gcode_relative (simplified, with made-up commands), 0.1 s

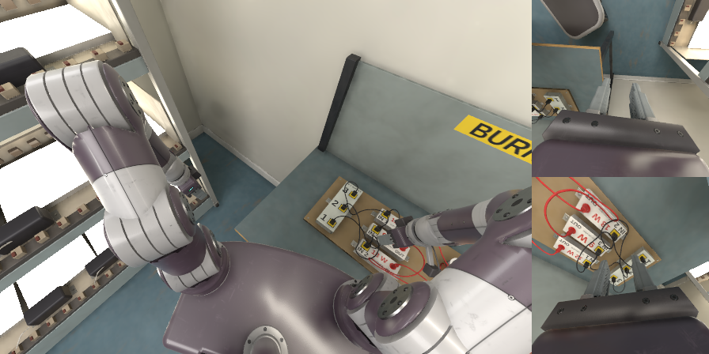R 288 -305 248, 17 8 -98, -47 88 -2, 40. L 285 330 264, 17 -12 -98, 57 82 0, 36. Base. Camera 6 18 894, 52 14 -84, 25 -97 0

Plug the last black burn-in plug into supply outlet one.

T1 G91 G1 X-1.3 Y-5.0 Z4.4 A0.6 B-0.5 C2.0 S39.8
T2 G91 G1 X0.5 Y-0.1 Z-0.1
